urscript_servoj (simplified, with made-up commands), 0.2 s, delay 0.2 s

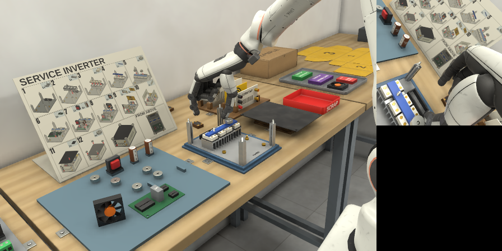R joints 34 18 103 38 55 -105, 629 -206 80, 9 4 -99, 91 40 10, 40, tips 21 26 176, 21 113 178, 9 62 105, -14 57 94, -31 56 85. Torso joints 445. Base. Camera 10 607 512, 60 -68 -42, -77 -63 -7
servoj([0.5924, 0.3123, 1.7917, 0.6616, 0.9526, -1.8376])
rq_move(180)
set_thumb([0.021, 0.026, 0.176])
set_index([0.021, 0.113, 0.178])
set_middle([0.009, 0.062, 0.105])
set_ring([-0.014, 0.057, 0.094])
set_little([-0.031, 0.056, 0.085])
set_torso([0.445])
set_base([0.000, 0.000, 0.0000])

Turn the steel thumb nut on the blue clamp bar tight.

servoj([0.6198, 0.2373, 1.8947, 0.6823, 0.9526, -1.8895])
rq_move(163)
set_thumb([0.020, 0.016, 0.177])
set_ring([-0.014, 0.057, 0.093])
set_little([-0.030, 0.056, 0.085])
set_base([0.000, 0.000, -0.0003])
